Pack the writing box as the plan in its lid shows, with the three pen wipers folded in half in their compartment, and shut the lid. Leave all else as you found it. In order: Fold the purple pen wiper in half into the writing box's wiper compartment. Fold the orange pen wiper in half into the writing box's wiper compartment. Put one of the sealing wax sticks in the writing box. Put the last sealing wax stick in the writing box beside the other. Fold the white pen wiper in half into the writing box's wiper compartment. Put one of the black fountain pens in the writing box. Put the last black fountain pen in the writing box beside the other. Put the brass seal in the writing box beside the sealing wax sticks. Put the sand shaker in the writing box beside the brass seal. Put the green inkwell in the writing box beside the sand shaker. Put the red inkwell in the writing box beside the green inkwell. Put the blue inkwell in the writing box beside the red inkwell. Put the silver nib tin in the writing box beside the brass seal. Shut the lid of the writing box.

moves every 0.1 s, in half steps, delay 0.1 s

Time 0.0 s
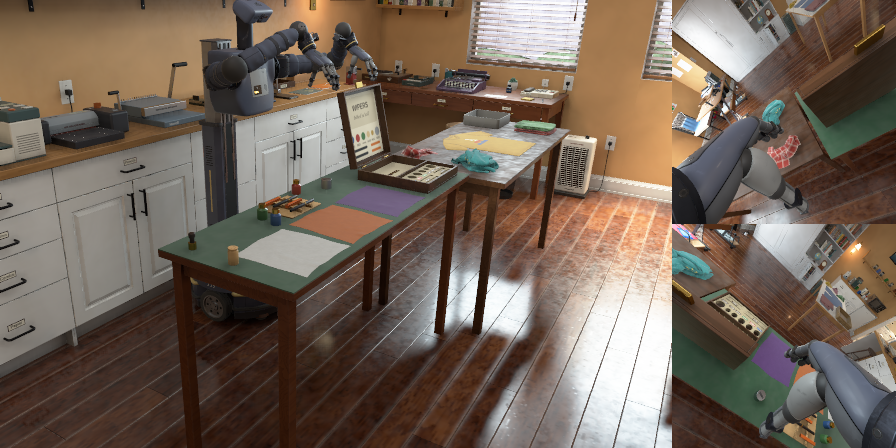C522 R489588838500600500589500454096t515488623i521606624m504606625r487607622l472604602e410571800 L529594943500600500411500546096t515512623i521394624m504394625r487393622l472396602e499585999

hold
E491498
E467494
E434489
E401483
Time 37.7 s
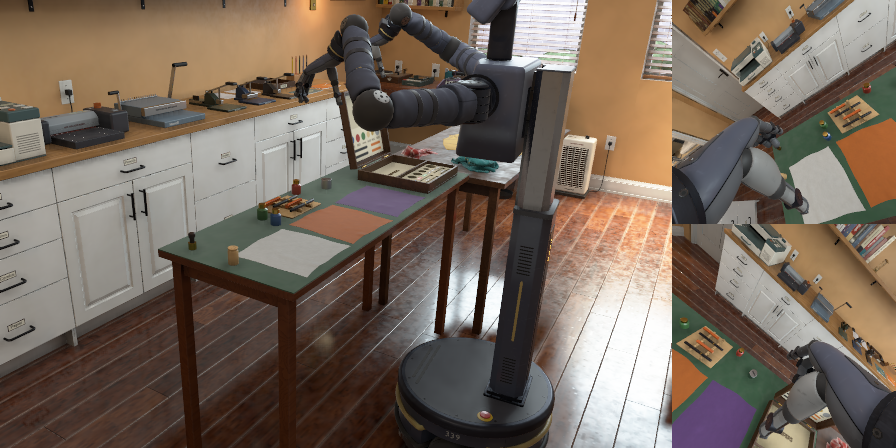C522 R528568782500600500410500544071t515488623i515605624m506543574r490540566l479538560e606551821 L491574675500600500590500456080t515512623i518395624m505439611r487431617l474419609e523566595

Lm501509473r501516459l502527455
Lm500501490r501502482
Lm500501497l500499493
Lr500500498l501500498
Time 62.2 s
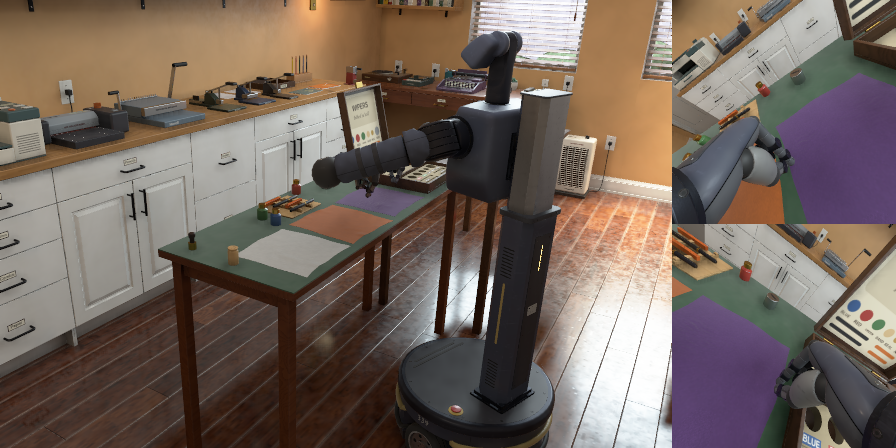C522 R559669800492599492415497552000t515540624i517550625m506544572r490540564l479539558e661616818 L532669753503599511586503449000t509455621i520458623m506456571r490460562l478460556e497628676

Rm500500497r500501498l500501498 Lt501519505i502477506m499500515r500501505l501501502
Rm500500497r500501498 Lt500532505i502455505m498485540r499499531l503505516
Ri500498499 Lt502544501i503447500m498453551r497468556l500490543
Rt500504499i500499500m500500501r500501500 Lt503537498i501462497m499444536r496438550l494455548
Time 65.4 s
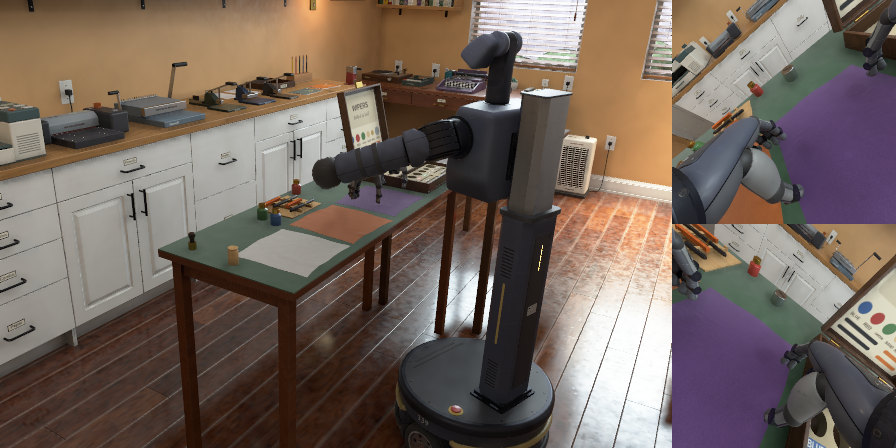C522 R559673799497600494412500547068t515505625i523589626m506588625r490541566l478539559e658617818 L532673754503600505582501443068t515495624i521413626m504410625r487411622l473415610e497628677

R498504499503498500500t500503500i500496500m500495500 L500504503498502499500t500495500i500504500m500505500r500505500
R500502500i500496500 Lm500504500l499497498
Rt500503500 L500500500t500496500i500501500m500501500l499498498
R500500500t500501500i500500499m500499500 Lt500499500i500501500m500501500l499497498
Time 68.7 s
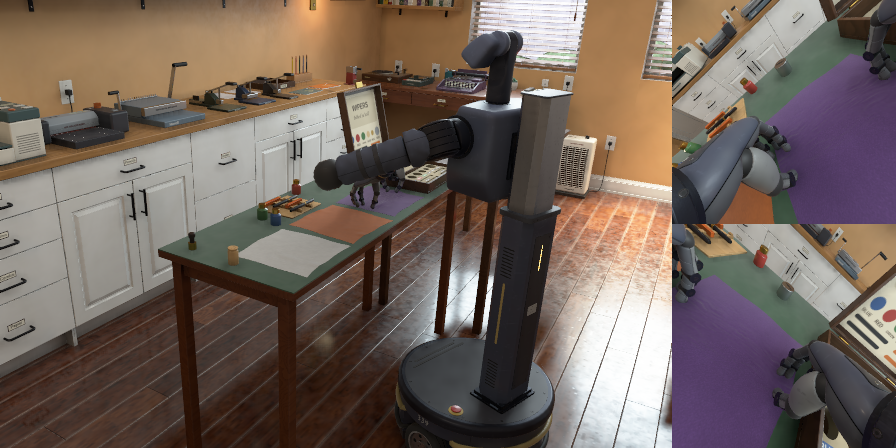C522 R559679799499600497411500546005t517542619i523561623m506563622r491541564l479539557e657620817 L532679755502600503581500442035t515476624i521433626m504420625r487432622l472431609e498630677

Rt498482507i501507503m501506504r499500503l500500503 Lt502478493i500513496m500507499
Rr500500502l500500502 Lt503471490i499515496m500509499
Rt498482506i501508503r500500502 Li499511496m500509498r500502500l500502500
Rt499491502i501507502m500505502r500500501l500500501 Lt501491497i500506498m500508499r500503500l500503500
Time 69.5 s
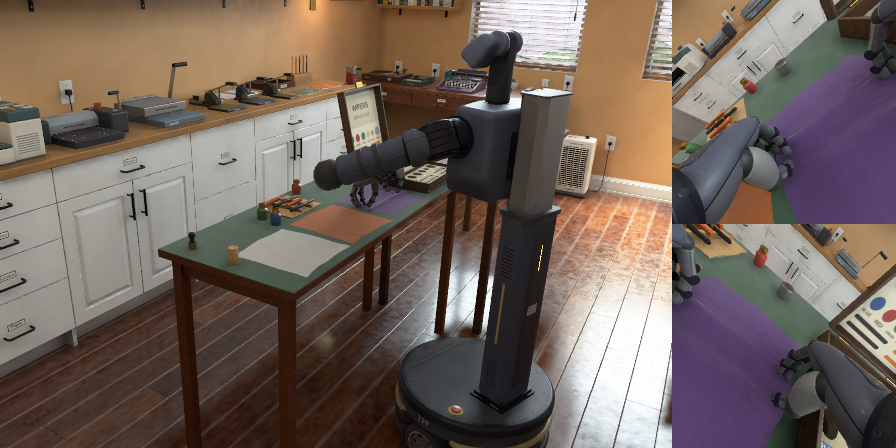C522 R559679799499600497411500546025t515527625i524568626m506566625r490540566l478539559e657620817 L532679755501600503581501442020t515469623i521439624m504429625r487433622l473432609e498630677

Rt500499500i500499500 Lt500494499i500498500m500501499r500504500l500504500
Rt500502500i500497500 Lt500501500i500495501m500503499r500502500l500502500
Rt500503500 Lt500502500i500494501m500505499r500499500l500499500
Ri499498499m500503501 Li500493502
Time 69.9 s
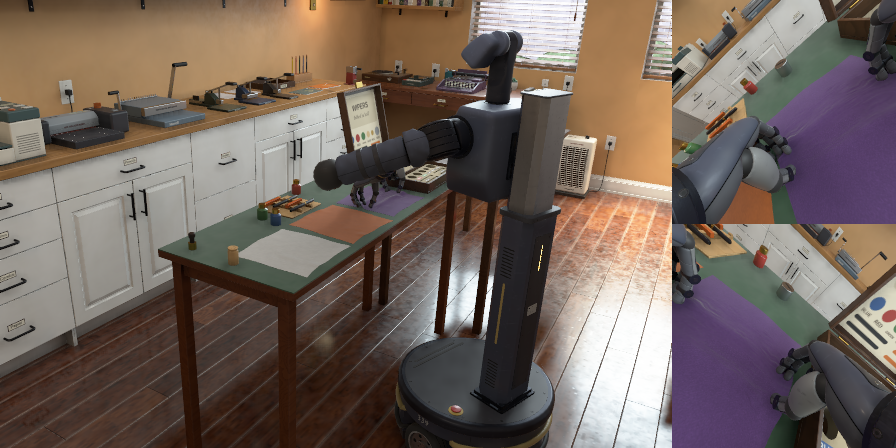C522 R559679799499600497411500546026t515525625i524568626m506566625r490540566l478539559e657620817 L532679755501600503581501442021t515470624i521439624m504430625r487435622l472434609e498630677

Li500492502m501506499
Li500492502m501506499
Li500493502m501506499
Rm500503501 Li499495501
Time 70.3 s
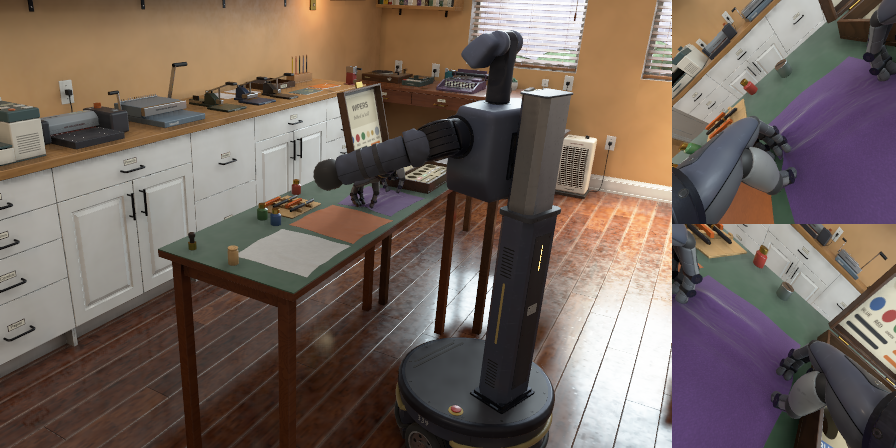C522 R559679799499600497411500546024t515527624i523566625m506566625r490540566l478539559e657620817 L532679755501600504581501442024t515473624i521433625m504433626r487433622l472431609e498630677

Lm500505499
hold
L498508499i500496501
L498508499500498500500
Lm500504499
L501508498i500499500m500503499
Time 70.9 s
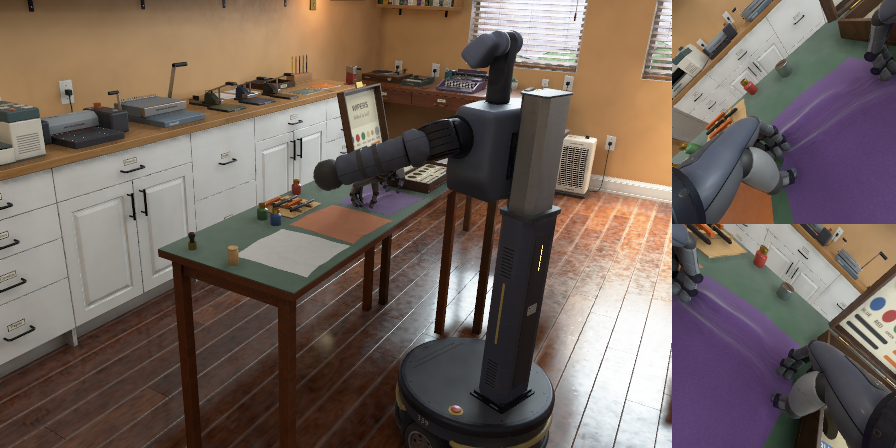C522 R559679799499600497411500546024t515527624i523566625m506567625r490540566l478539559e657620817 L531679755501600504582502442025t515473624i521431626m504435625r487433622l472431609e498630677

hold
R499502502 Li501500500
Li501501500
Lt500496500i500507499m500505500r500505500l500505500
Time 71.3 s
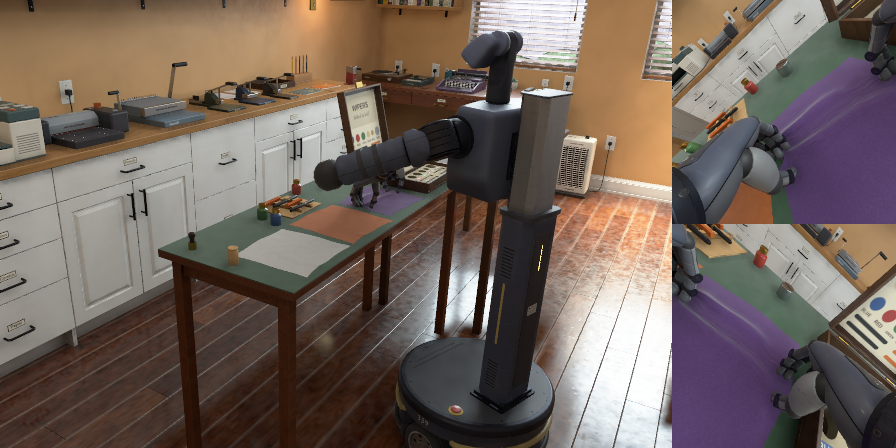C522 R559679799499600497411500546024t515527624i523566625m506567625r490540566l478539559e657620817 L531679755501600504582502442023t515472624i521430626m504437624r487433622l472431609e498630677

Lm500504501
Li500508499r500505500l500505500
Lt501496500i500506500m500504500r500506500l500505500
Lt501495500i500504500m500505500l500505500
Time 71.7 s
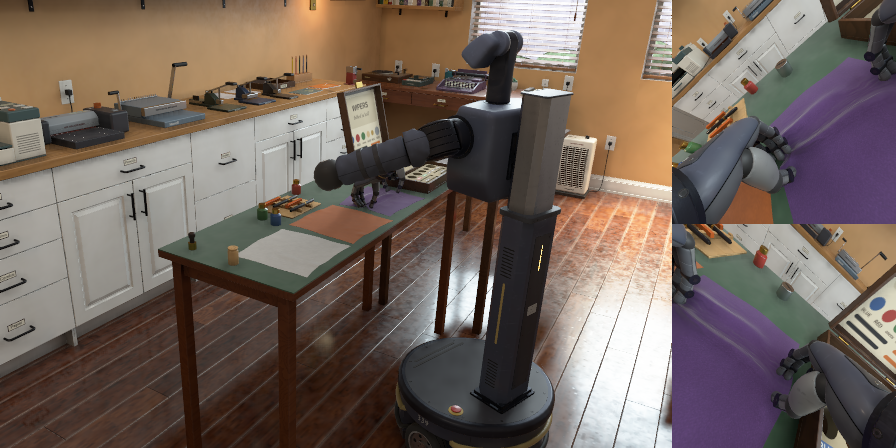C522 R559679799499600497411500546024t515527624i523566625m506567625r490540566l478539559e657620817 L532679755501600504582501442016t514471624i521439625m504441625r487440622l472438609e498630677

Rm500502501 Lt501494500i500505500m500505500r500506500l501505500
Lt501498500i500506500m500501500r500506500l501505500
Li500505500r500506500l500505500
Li500506500r500506500l500505500
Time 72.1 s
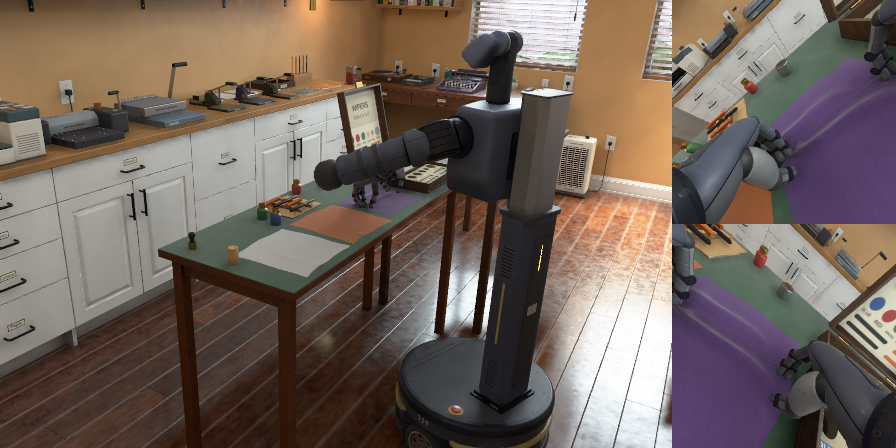C522 R559679799499600497411500546024t515527624i523566625m506567625r490540566l478539559e657620817 L532679755501600504582501442012t514471625i521444626m504443625r487447622l472444609e498630677

Li500506499r500506500l500505500
Li500507499l500505500
Lt501495499i499503499r500501499l500502500
Lt502483495i499507497m500504498
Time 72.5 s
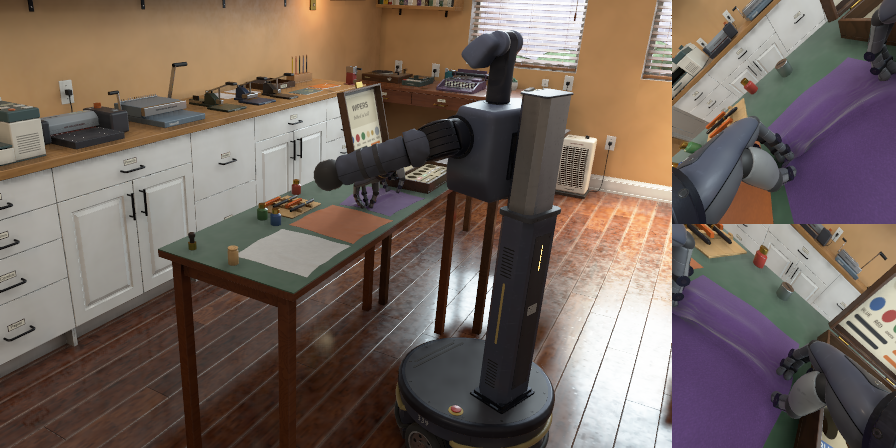C522 R559679799499600497411500546024t515527624i523566625m506567625r490540566l478539559e657620817 L532679755501600504582501442008t514470625i521450625m504443625r487453622l472450609e498630677

Rm500501501 Lt503473490i498511494m500507497
Lt504468487i499514494m500508497
hold
Lr500501500l500501500
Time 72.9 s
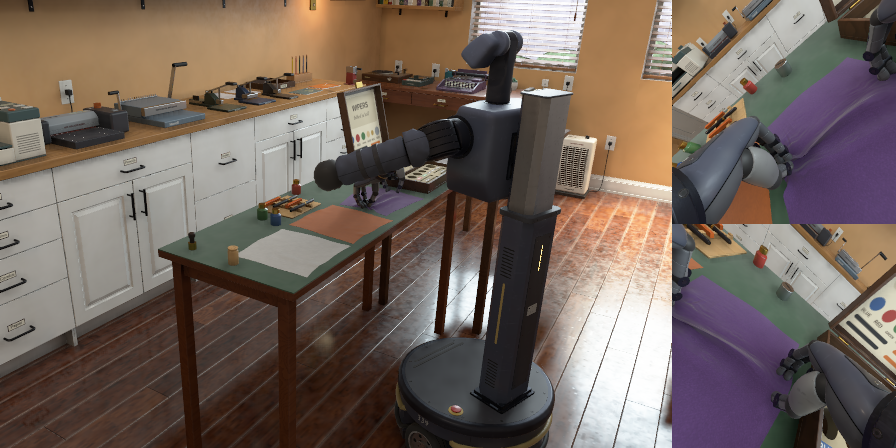C522 R559679799498600497411500546024t515527624i523566625m506566625r490540566l478539559e657620817 L532679755501600504582501442000t513461623i517450625m504449623r487452621l472450609e498630678

Rm500502501 Lt505474489i502517493m501505499
Lt505473488m501505498
Li501517492
Li498517492m500507497
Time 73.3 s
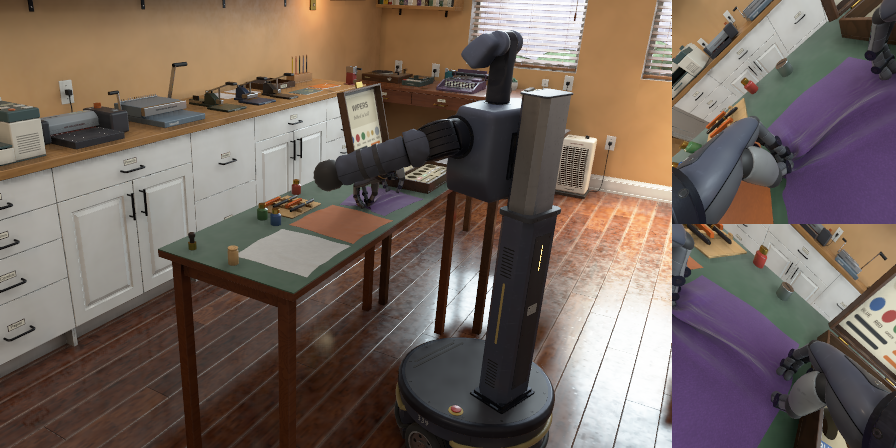C522 R559679799499600497411500546024t515527624i523566625m506566625r490540566l478539559e657620817 L531679755501600504582502442000t515461623i522451625m505448624r487453621l472451609e498630677

Lt504473487
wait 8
Lt504474488
Rm500503501
hold
hold
R500506500502500504500
R500508500
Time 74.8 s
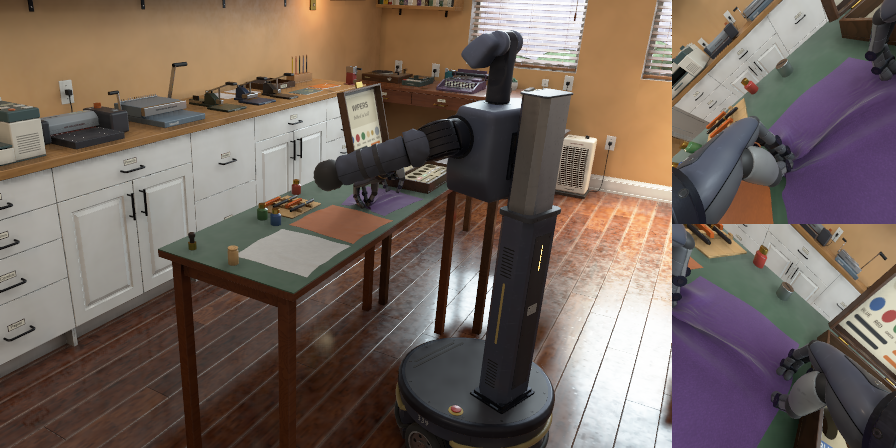C522 R558679799498600497411500546024t515527624i523566625m506566625r490540566l478539559e657620817 L531679755501600504582502443000t515459623i522450625m504448624r487453621l472451609e498630677

R500508500500500503500
Rm500502500
hold
Rm500501500
Rm500499500
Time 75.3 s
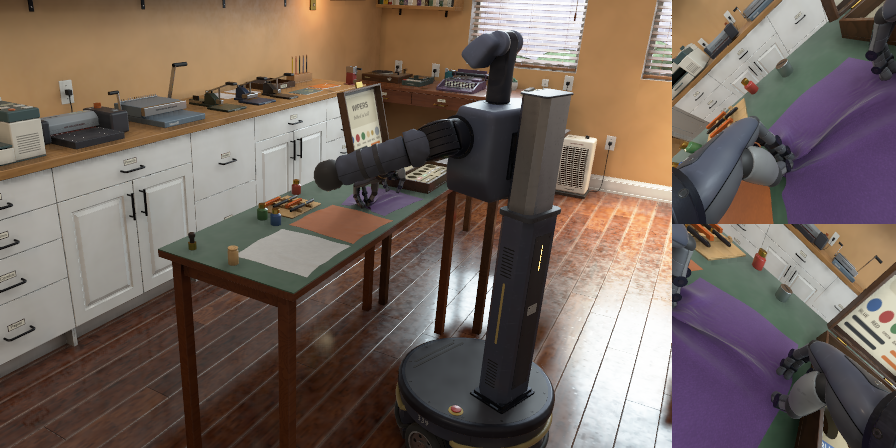C522 R559679799496600498412498547025t515527624i523566625m506568626r490540566l478539559e658620817 L531679755501600504582502443000t515459623i522450625m504448624r487453621l472451609e498630677

Rt500505500i500496500m500495500
Rm500494500
Rm500494500
Rt501500500i500496501m500494500
Ri500496500m500494499
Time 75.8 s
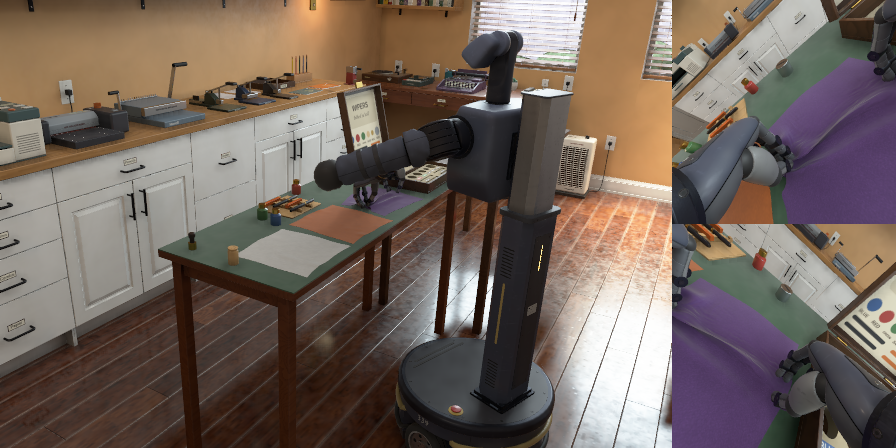C522 R559679799496600498411498546018t514528625i523562625m506561626r490540566l478539559e658620817 L531679755501600504582502443000t515459623i522450625m504448624r487453621l472451609e498630677

Ri500495500m500494500
Ri500494500m500494500
Rm500495500
Ri500494500m500494500
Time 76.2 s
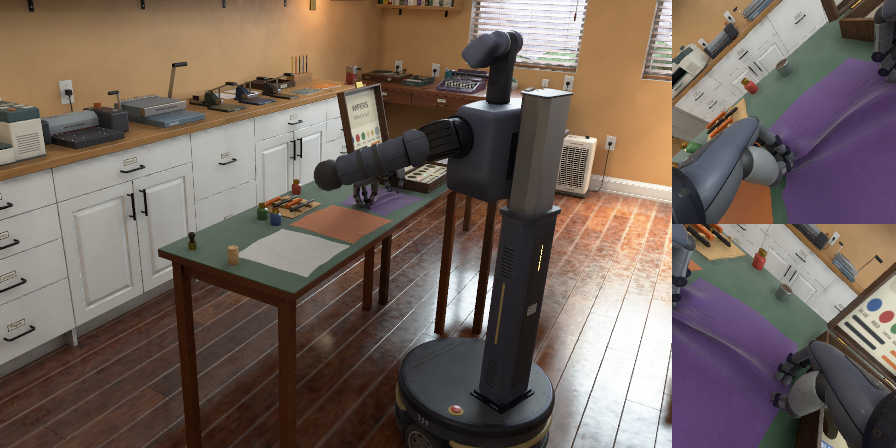C522 R558679799496600498411498546013t515527625i523555626m506555626r490540566l478539559e658620817 L531679755501600504582502443000t515459623i522450625m504448624r487453621l472451609e498630677

Ri500494499m500494499
Ri500493499m500498499
Rt500506499i500498500m500497499
Rt501518496i498495498m499493497r500500499l501500499
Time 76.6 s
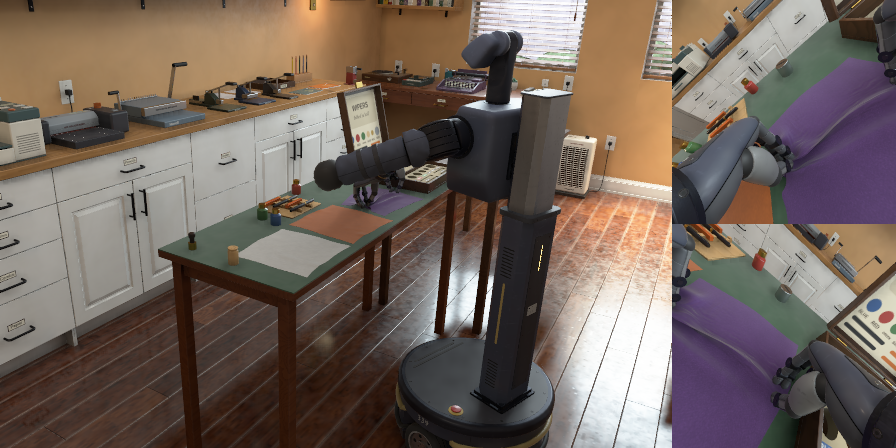C522 R558679799496600498411498546007t515527625i524549625m507550625r490540566l478539559e658620817 L531679755501600504582502443000t515459623i522450625m504448624r487453621l472451609e498630677

Rt503528491i497490495m498488494r500500497l501500497
Rt504533487i496487494m498487492
Rt503525489m498490494r500500497l501500497
Rm498491495r500500497
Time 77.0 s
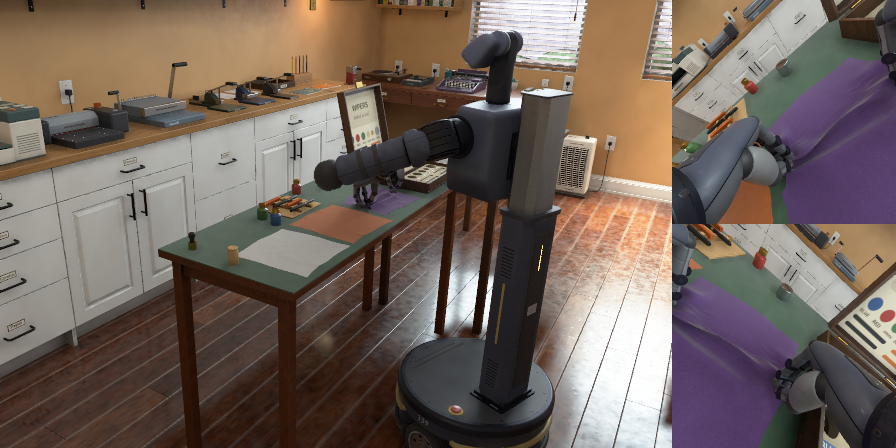C522 R559679799496600498411498546000t516539622i525544624m506543622r490540563l479539556e658621817 L531679755501600504582502443000t515459623i522450625m504448624r487453621l472451609e498630677

Rt503524489m498491495l500501498
Ri494490495r500500497l500500498
Rl500500498
R497502500t503525489r500501497l500501498 L500504500
R497498500 L500502500
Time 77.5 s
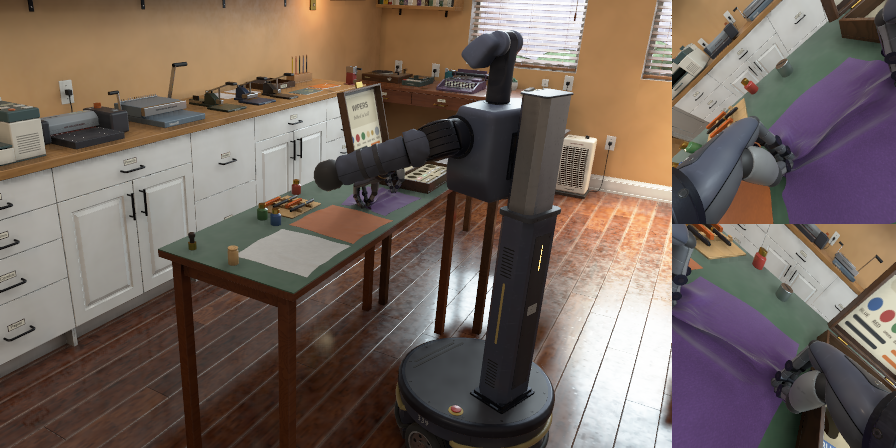C522 R559679799496600498411498546000t516540622i525544624m506542622r490540559l479539553e658621817 L531679755501600504582502443000t515459623i522450625m504448624r487453621l472451609e498630677

R497492500l500501499 L500496500
R500486500m498491495r500501499l500501499 L500490500500502500500
R500482500502500501500l500501499 L502484501t504474487i497518491
R500480500r499501499l500501499 L502482501
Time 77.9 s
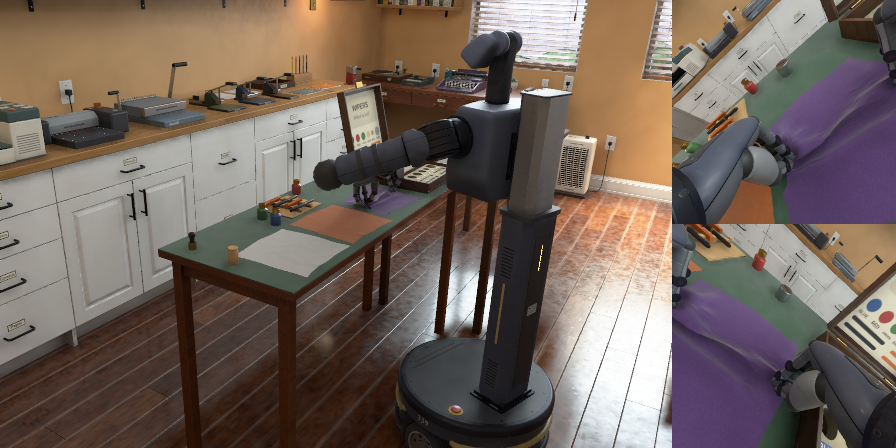C522 R559677799496600498411498546000t516541622i525545624m506542622r490542557l478541552e658620817 L531678755501600504581501442000t515459623i522451625m504448625r487453621l472451609e498629677

R500482500r499501499 L502484501
R500486500 L500486500
R500490500i495492495m499496495r500501499 L500490500t504475488
R500494500i495492496m499497496
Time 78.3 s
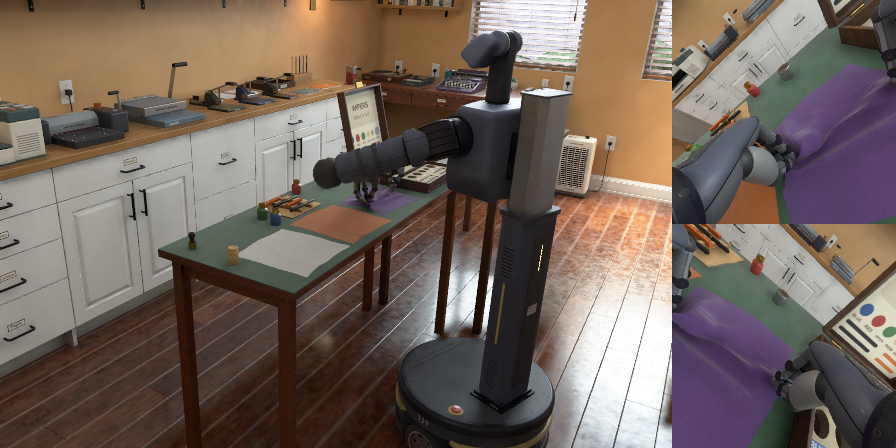C522 R558674799496600498412497547000t516542622i525545624m506541622r490542556l478542551e658618817 L532674755501600504581501442000t514458622i523451625m504447625r487453621l472451609e498628678

Rt500514494i496496498m499500499r500501498l500501498 L502498501
Rt499504498i497499499m499503501r500501498
Rt498496501i499501500m500506503 L500500500
Rr500500502l501499502
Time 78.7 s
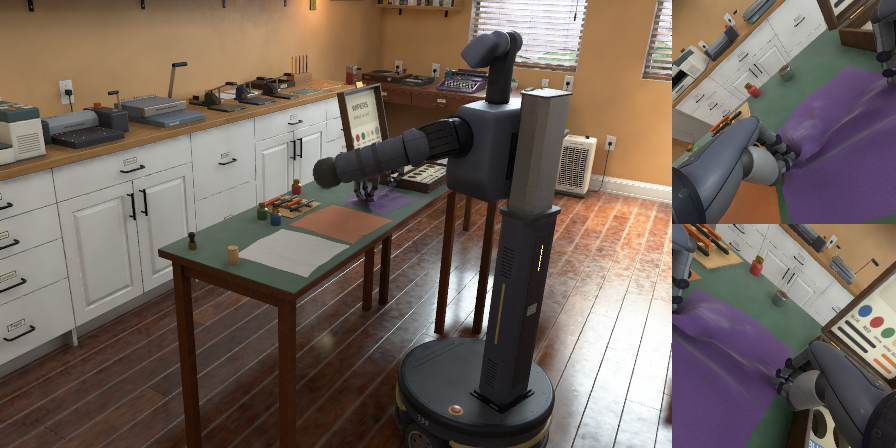C522 R558673799496600498412497547000t516543622i524550625m505544622r490544554l478543549e658618817 L532674755501600504581501442000t514457622i523450625m504447625r487453621l472451609e498628678

Rm500504502r500499504l501498504
Rt498498500r500498504l501498504
R500498500r500499503 L500498500
R500494500r500499502l500499502 L500492500
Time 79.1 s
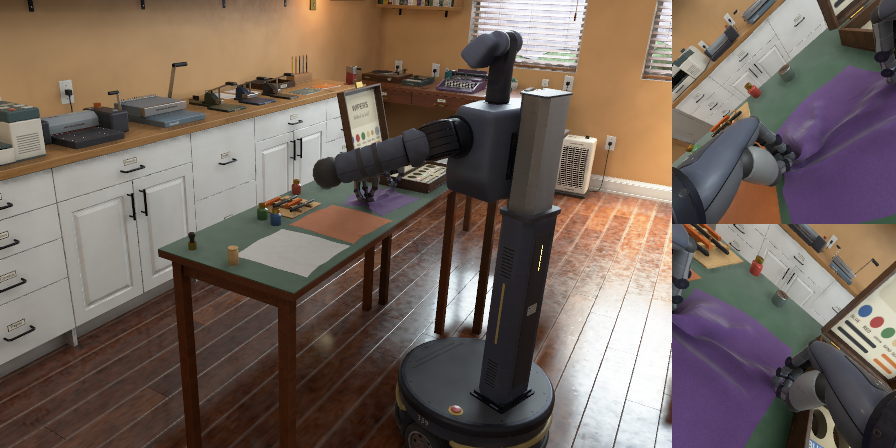C522 R558673799496600498412497547000t515540623i524550625m505548624r490542558l478541553e658618817 L532674755501600504581501442000t514457622i523450625m504447625r487453621l472451609e498628678

R500484500500498500500t500507498i498496499m500497499 L500484500
R500474500t501517493i497491496m500492496 L500476500
R500468500t502523489i496488494m499489493r500501498l501501499 L498468499
R502462501t501514494i498493496m500494496l501501498 L500462497
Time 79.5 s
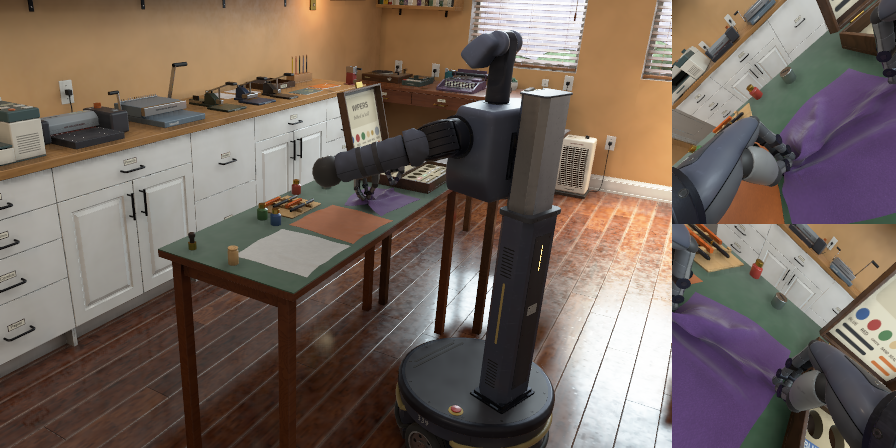C522 R558669799496600498411497546000t515543622i524548625m505547624r490541560l478540554e658616818 L532670755501600504581501442000t514457622i523450625m504447625r487453621l472451609e497626679

R502460501t500504498i499498499m499499499r500501497e501474506 L501460498e494478508
R500460500t499495501i500501500m498503501l500501498 L500458500e494476508
R500460500i500501500 L500458500e494476508
R500460500497500500500r500500501l500500501 L500460500
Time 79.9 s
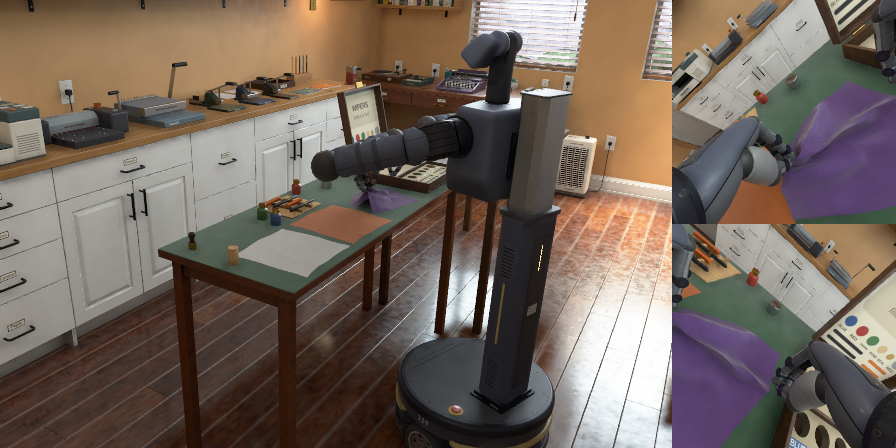C522 R558661799496600498411497546000t515541622i525549625m505549624r490542557l479541552e658611819 L532661755501600504581502442000t514457622i523450625m504447625r487453621l472451609e496622680

R500460500r500499502 L500460500
R500460500t499494501i500502501m500502501r500498506l501498505 L500460500501500498500
R500462500t500498502i500501501r500498508l501498507 L498460499
R500460500m501501501 L500460497e495470506
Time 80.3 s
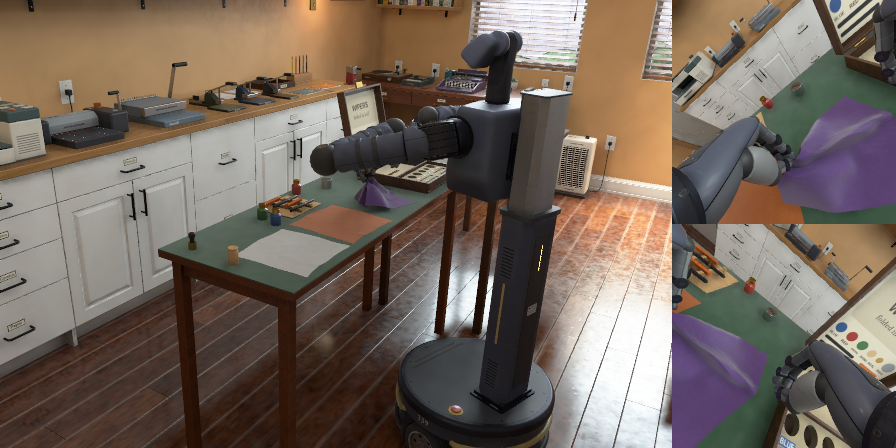C522 R559653799496600497411497546000t514536623i525551625m505551625r490541561l479540555e658607819 L532653755502600504581501442000t514457622i523450625m504447625r487453621l472451609e495618681

R500460500t500502501 L500458497e494454508
R502460501t500504500i499500500l500500501 L500460500e490452502
R500462500t500505500i499499500m500499500 L500462500e493452502
R500466500t501505500 L500466500e494460501
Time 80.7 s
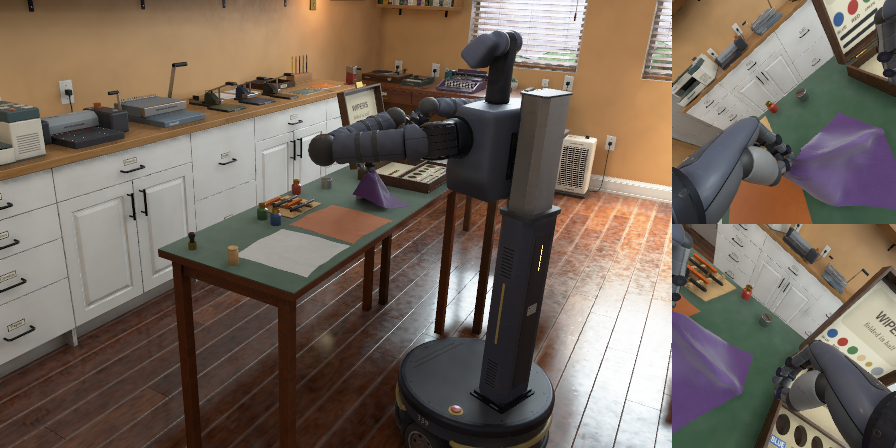C522 R559644799495600497411497546000t515538624i524551626m506551626r490540566l479539560e658603820 L532644755502600505581501442000t514457622i523450625m504447625r487453621l472451609e494608682

R500476500m500498499 L500474500e496472499
R500484500t502513495i498493497m500493496r500500498l500500498 L500484500e499478502
Rt502518493i497491496m499491495r500500497l500500497 L500494500e497484497
Rt501511496i498495498m499495497r500500497l501500497 L500496500e500492500
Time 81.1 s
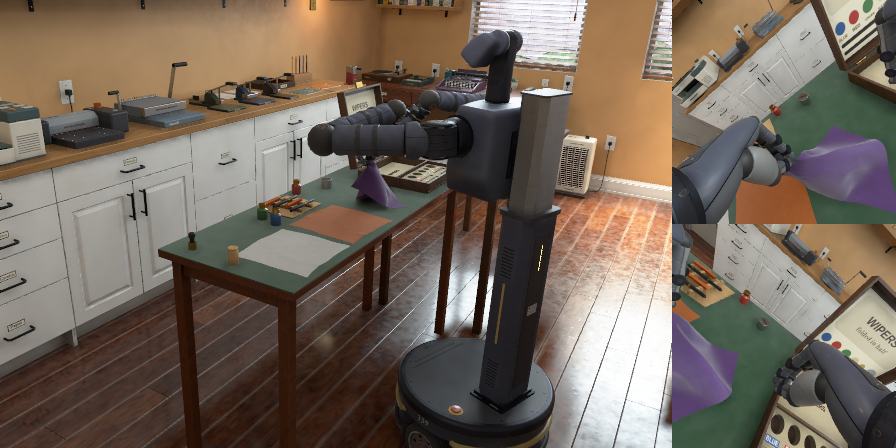C522 R559640799496600497411497546000t515542624i523549625m507550625r490540565l479539559e658601820 L532640755502600504581501442000t514457622i523450625m504447625r487453621l472451609e493603682

R500498500t500502499i500499499m500499499r500500497l501501497
Rr500500497
Rt501502499i500498499r500500497l500500498
Rr500501498l500501499
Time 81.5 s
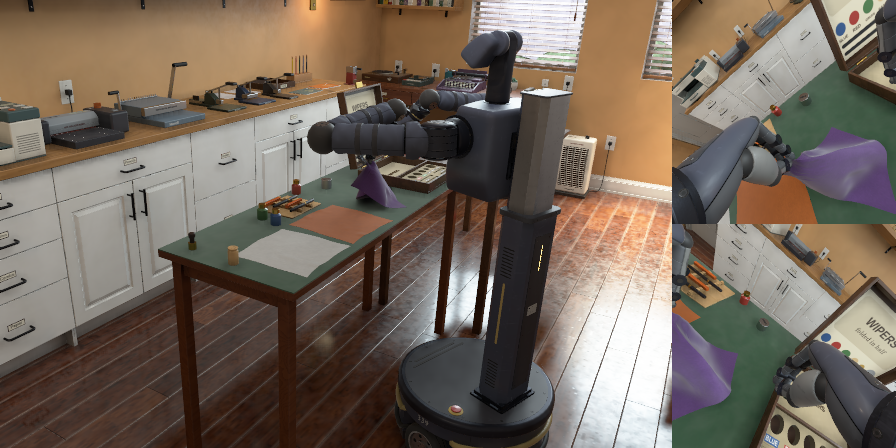C522 R559639799496600497411497546000t515542624i524550625m506550625r490540561l479540555e658601820 L531639755502600504581501442000t514457622i523450625m504447625r487453621l472451609e493603682

hold
Rr499501500
Rl500500501
hold
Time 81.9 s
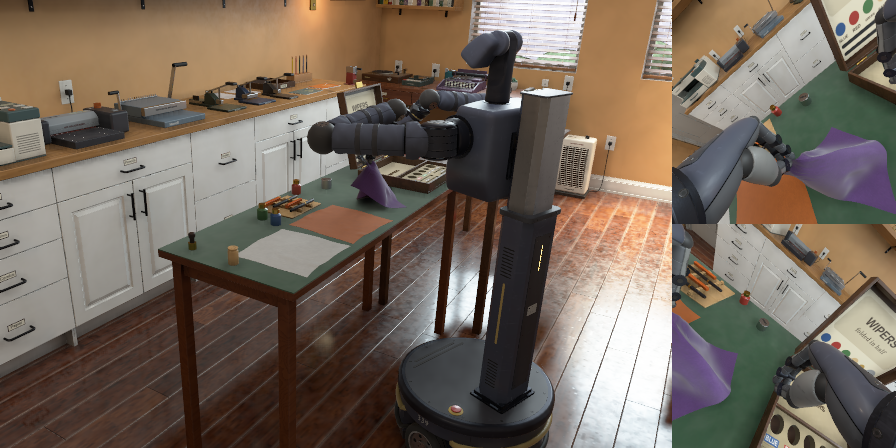C522 R559639799496600497411497546000t515542624i524550625m507550625r490541560l479541554e658601820 L532639755502600504581501442000t514457622i523450625m504447625r487453621l472451609e493603682

hold
hold
R500500500499500502500i499499500r500500501
R500502500497500500500t500499500i500502500m500502500r500500502l500500502
R501506498497500500500t500493500i501510501m500509500r500499505 L500500500502500501500
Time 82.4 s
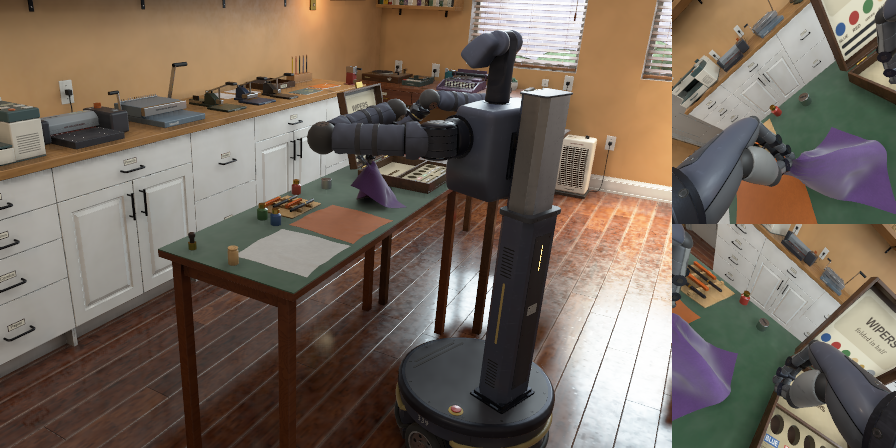C522 R559640799495600496411497546000t515542624i524551625m507550625r490541561l479541555e658601820 L531639755502600504581501442000t514457622i523450625m504447625r487453621l472451609e493603682

R501508498496500502500t500496500i500506500m500506500r500499505
R501512496494500501500t500489501i500512500m500512501r500499503l500500502
R499514494494500501500t500495501i500504500m500504501r500500501
R498518493494500501500t500489500i500510500m500510500
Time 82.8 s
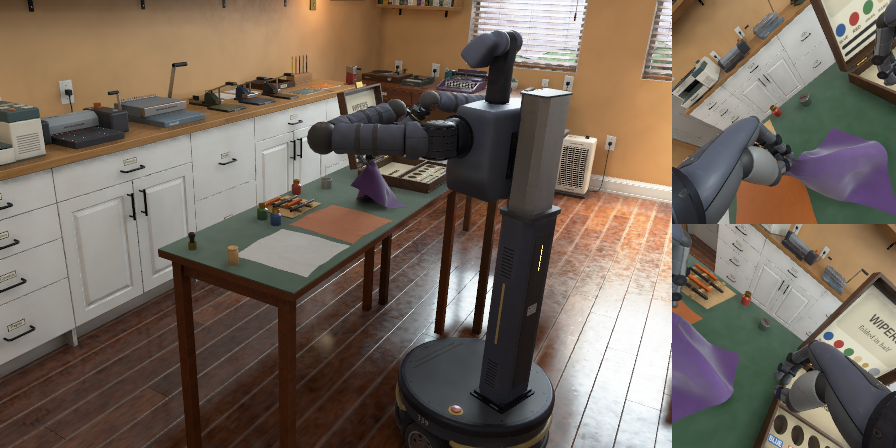C522 R559642799495600493411499546013t515533624i524561625m507561625r490540566l478541558e659603820 L531639755501600505581502442000t514457622i523450625m504447625r487453621l472451609e493603682

R499520492493502502500t500497500i500502500m500502500l500499501
R498522490t500490500i500509500m500510500
R497522487496502502500t500497500i500503500m500503500
R496524486496502502500t500490500i500510500m500510500l501499501
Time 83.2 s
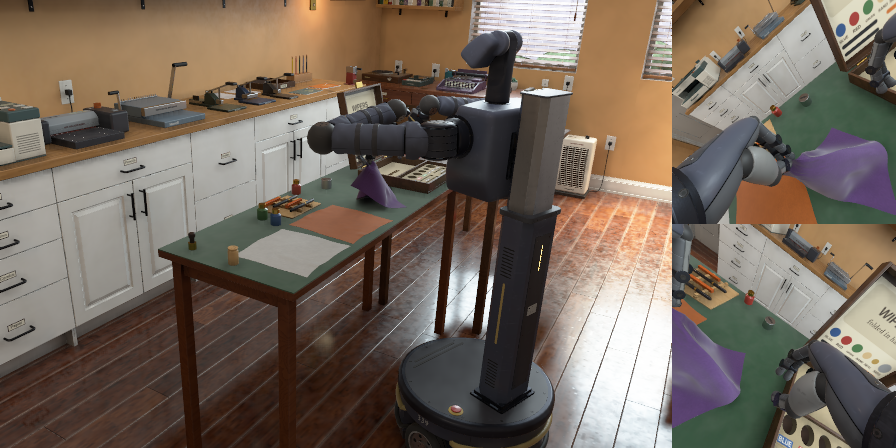C522 R558646797494599489412499547029t515525625i524569626m507569626r490540566l478540559e659606819 L531639755501600505581502442000t514457622i523450625m504447625r487453621l472451609e493603682

R496526486496502502500t500498500i500502500m500502500
R494528485494502501500t500491500i500509500m500509500
R494528485495502503500t500498500i500502500m500502500e494512498
R494530482495502503500t500490500i500510500m500509500
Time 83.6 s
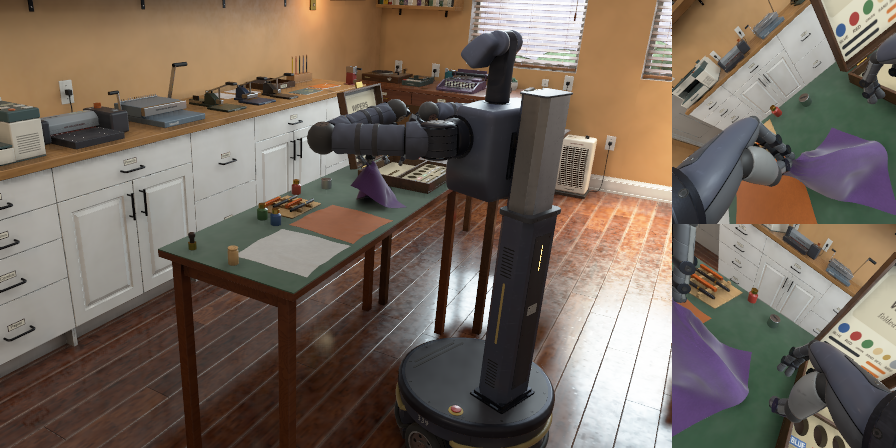C522 R557652794492599486412500548044t515518625i524577626m507577626r490540566l479539560e658609819 L531639755501600505581502442000t514457622i523450625m504447625r487453621l472451609e493603682

R492530478496504502500t500497500i500502500m500502500
R488534470496504502500t500490500i500509500m500509500
R485538465496504502500t500497500i500502500m500502500
R484542466t500493500i500507500m500507500
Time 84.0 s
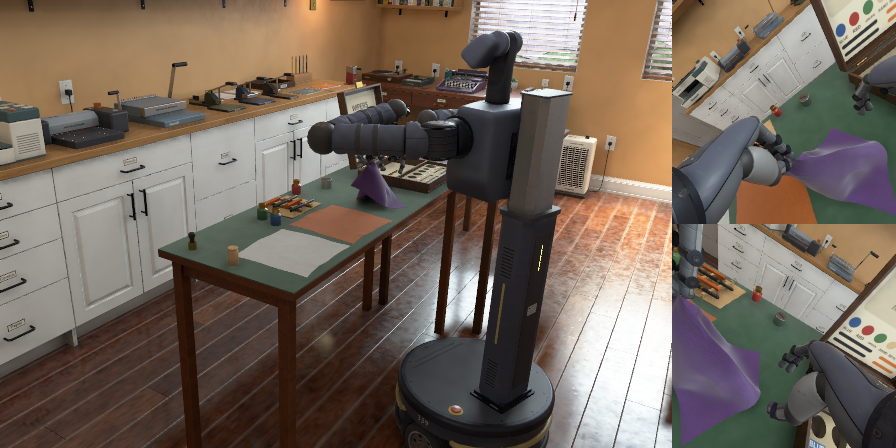C522 R555659788490598483414500550059t515510625i524584626m507584626r490540566l479539560e654614818 L531639755501600505581502442000t514457622i523450625m504447625r487453621l472451609e493603682

R486544473499504502500
R491546482
R496548489
R498546496
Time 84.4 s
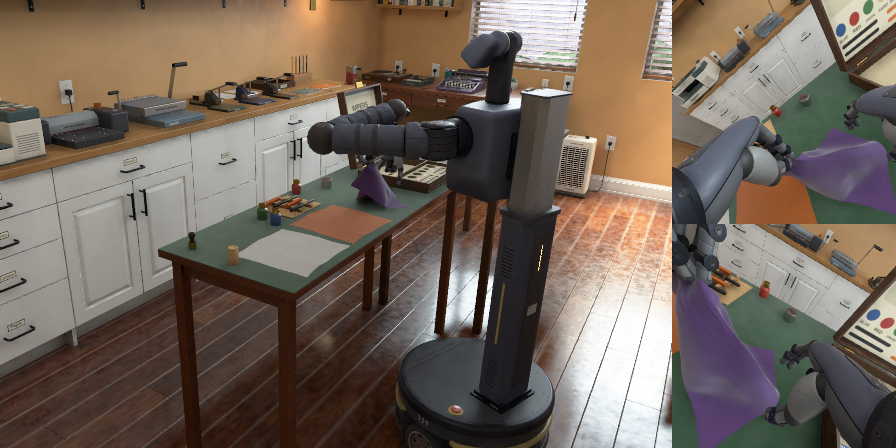C522 R552668783489598482415500552069t515505625i524589626m507589626r490540566l479539560e651621816 L531639755501600505581502442000t514457622i523450625m504447625r487453621l472451609e493603682

R498542499e499518494
R498530499
R501520498
hold
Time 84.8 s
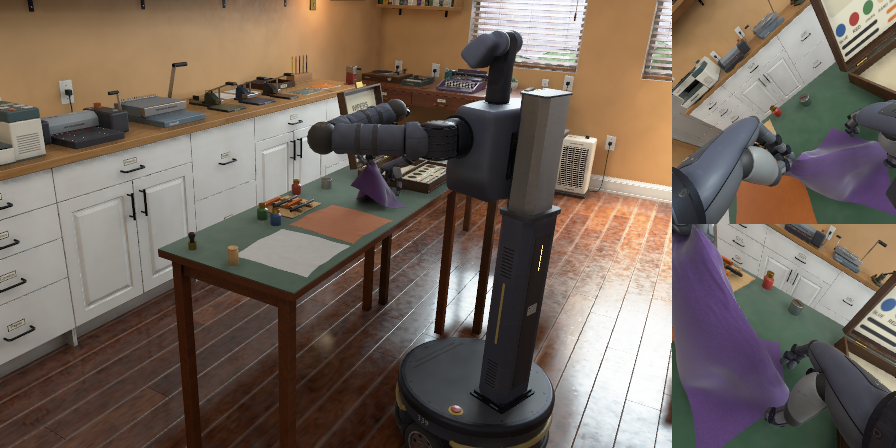C522 R552676783489598482415500552069t515505625i524589626m507589626r490540566l479539560e651624815 L531639755501600505581502442000t514457622i523450625m504447625r487453621l472451609e493603682

R500502500
hold
hold
R500498497t500503500i500498500m499497500
R498498496t500504500m499495500
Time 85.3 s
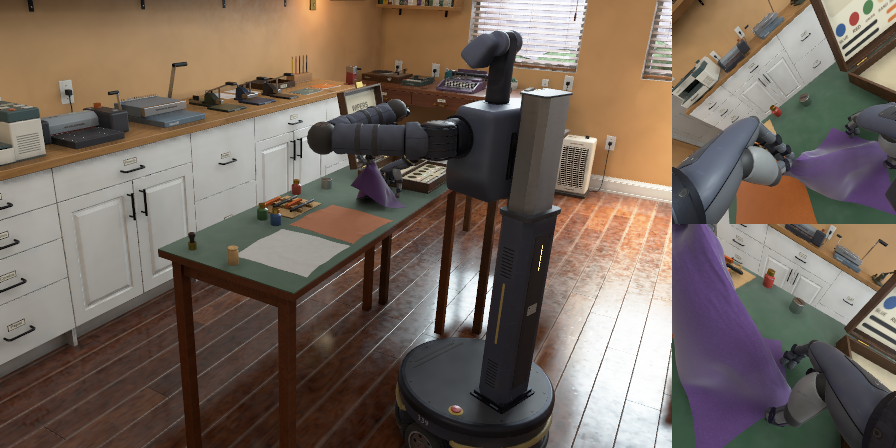C522 R552677782489598482415500552068t515505625i524589626m507588626r490540566l479539560e651624815 L531639755501600505581502442000t514457622i523450625m504447625r487453621l472451609e493603682

R498500496i500497500
R498500496t500504500i500494500m500495500
R499500494i500497500m500495500
R499500494t500503500i500497500
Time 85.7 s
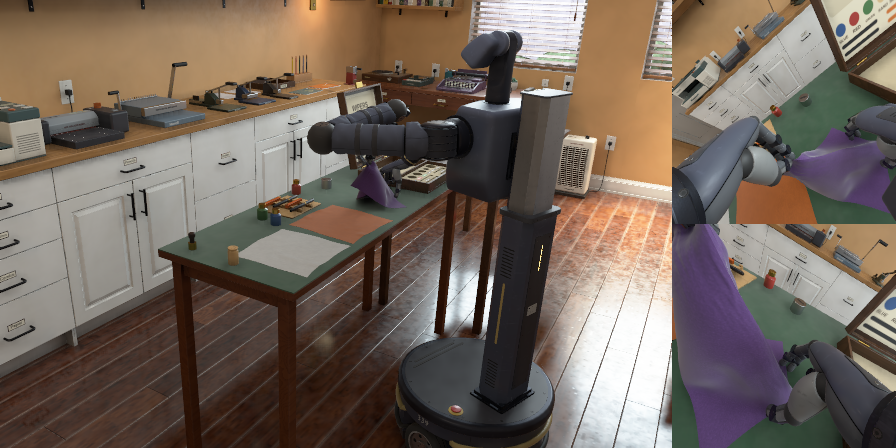C522 R551677781489598482415500552057t515510625i524583626m506582626r490540566l479539560e650625815 L531639755501600505581502442000t514457622i523450625m504447625r487453621l472451609e493603682

R500500497t500503500i500496500
Rt500503500
Rt500503499i499499499m500497499
Rt501510499i499496499m500493499r500501498l500500498
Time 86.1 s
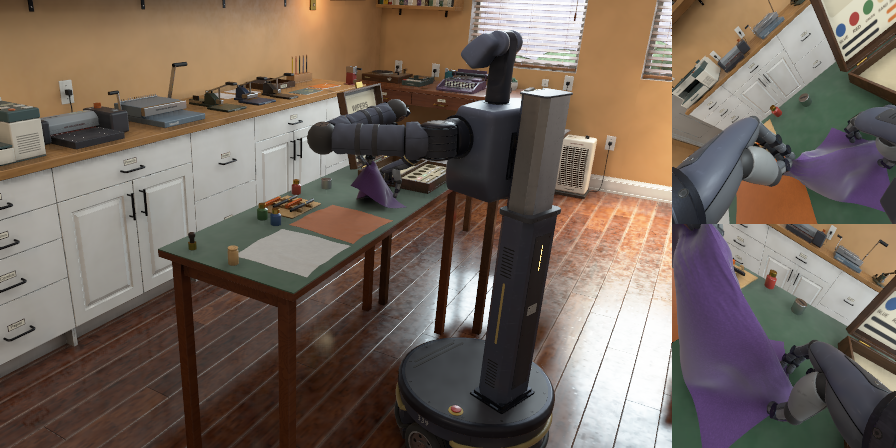C522 R551677781489598482415500552051t515514624i524580626m506579625r490540566l479539560e650625815 L531639755501600505581502442000t514457622i523450625m504447625r487453621l472451609e493603682

Rt500503500i500495500m500496500r500501500l501500500
Rt500504500m500496500r500500501
Rt500503500i500496500m500496500l500500501
Ri500495500m500495500
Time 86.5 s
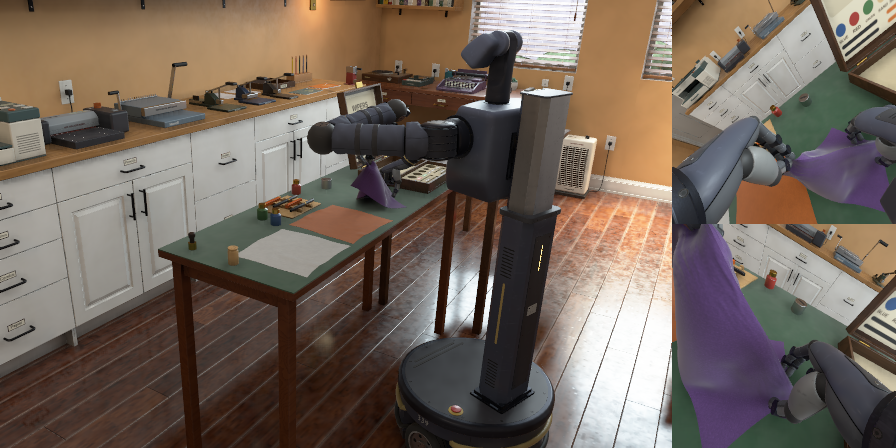C522 R551677781489598482415500552039t515520624i524575626m506573625r490540566l479539560e650625815 L531639755501600505581502442000t514457622i523450625m504447625r487453621l472451609e493603682

Rt500503500i500495500m500496500
Rt500503500i500495500m500496500
Rt500503500i500495500m500495500
Rt500504500i500495500
